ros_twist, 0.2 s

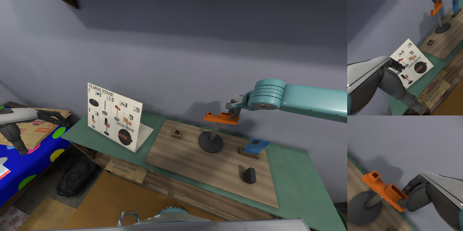R 481 -283 255, 1 -4 -100, 97 -22 2, 12, tips 14 33 124, 20 60 125, 4 60 125. L 347 402 323, 0 -1 -100, -87 49 0, 96, tips 15 12 123, 21 -106 124, 4 -106 125. Base. Camera 124 -3 640, 69 -2 -73, -3 -100 0

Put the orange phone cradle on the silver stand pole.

right_twist: {linear: {x: -0.027, y: 0.008, z: 0.000}, angular: {x: 0.00, y: -0.01, z: -0.64}}
right_gripper: {position: 0.001}
right_thumb: {thumb_x: 0.000, thumb_y: 0.000, thumb_z: 0.000}
right_index: {index_x: 0.000, index_y: 0.000, index_z: 0.000}
right_middle: {middle_x: 0.000, middle_y: 0.000, middle_z: 0.000}
left_twist: {linear: {x: 0.000, y: 0.000, z: 0.000}, angular: {x: 0.00, y: 0.00, z: 0.00}}
left_gripper: {position: 0.096}
left_thumb: {thumb_x: 0.000, thumb_y: 0.000, thumb_z: 0.000}
left_index: {index_x: 0.000, index_y: 0.000, index_z: 0.000}
left_middle: {middle_x: 0.000, middle_y: 0.000, middle_z: 0.000}
cmd_vel: {linear: {x: 0.000, y: 0.000}, angular: {z: 0.00}}
